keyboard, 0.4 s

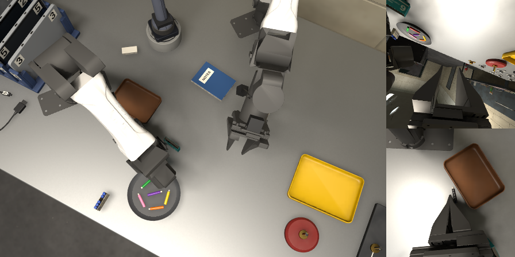R -178 914 299, -23 85 48, 80 -12 59, 0. L 105 813 206, -28 63 -73, 96 15 -24, 34. Camera 934, 0 95 30, 100 -1 0

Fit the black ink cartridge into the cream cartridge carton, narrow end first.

R> d1 f5 s1 z4
